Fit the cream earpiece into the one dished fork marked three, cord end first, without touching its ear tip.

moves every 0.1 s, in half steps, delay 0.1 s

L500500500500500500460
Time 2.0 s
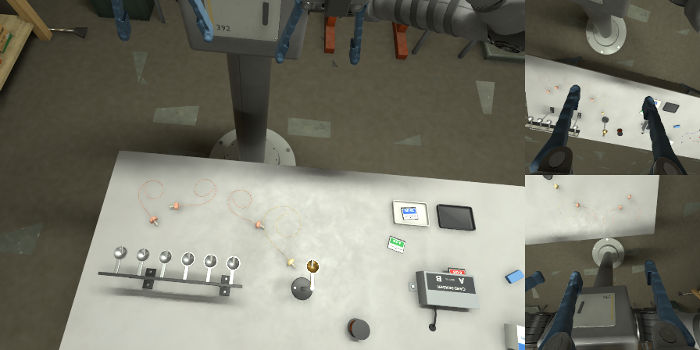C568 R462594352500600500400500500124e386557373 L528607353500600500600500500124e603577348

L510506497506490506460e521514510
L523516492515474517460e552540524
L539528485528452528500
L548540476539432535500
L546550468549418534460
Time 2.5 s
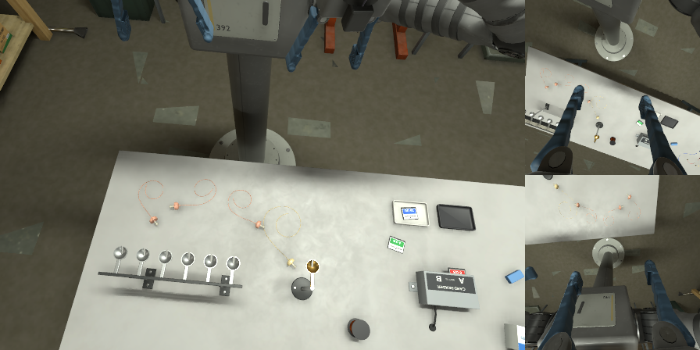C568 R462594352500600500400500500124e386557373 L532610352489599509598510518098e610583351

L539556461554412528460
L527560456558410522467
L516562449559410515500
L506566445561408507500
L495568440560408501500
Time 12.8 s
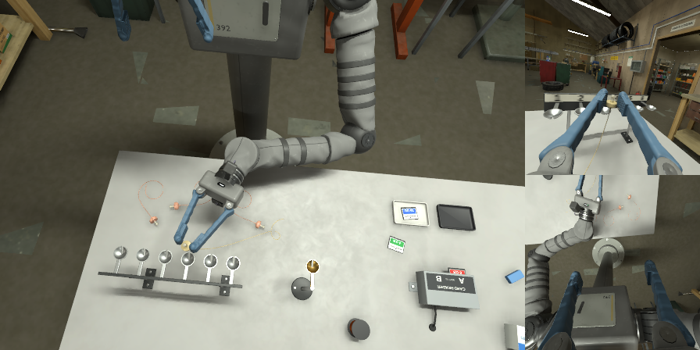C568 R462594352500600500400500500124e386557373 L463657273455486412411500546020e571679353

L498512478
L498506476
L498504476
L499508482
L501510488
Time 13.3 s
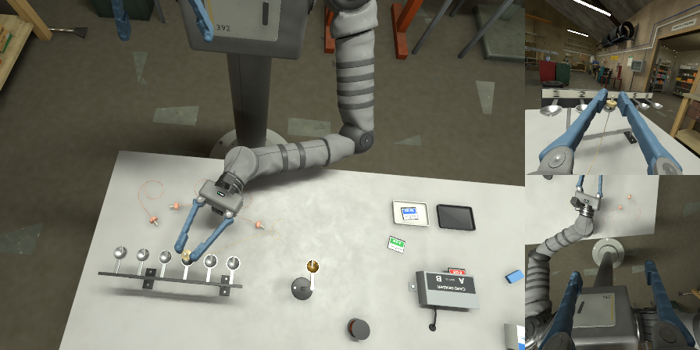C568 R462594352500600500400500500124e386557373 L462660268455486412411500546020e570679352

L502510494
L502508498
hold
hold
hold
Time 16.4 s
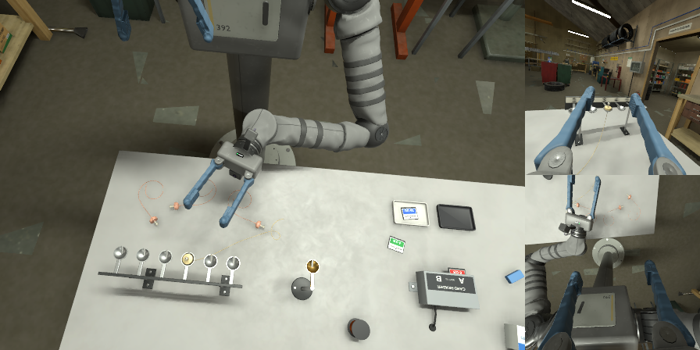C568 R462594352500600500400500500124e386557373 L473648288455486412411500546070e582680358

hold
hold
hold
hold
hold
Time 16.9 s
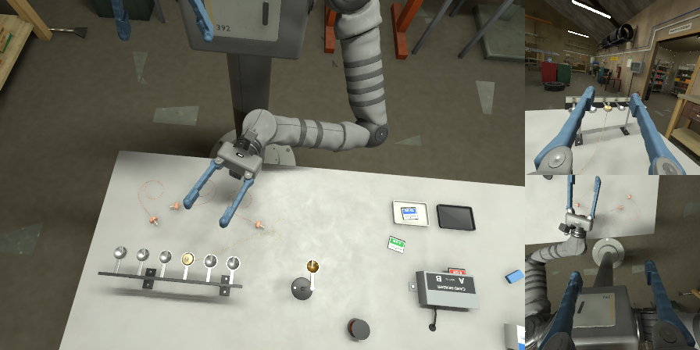C568 R462594352500600500400500500124e386557373 L473648288455486412411500546070e582680358

done
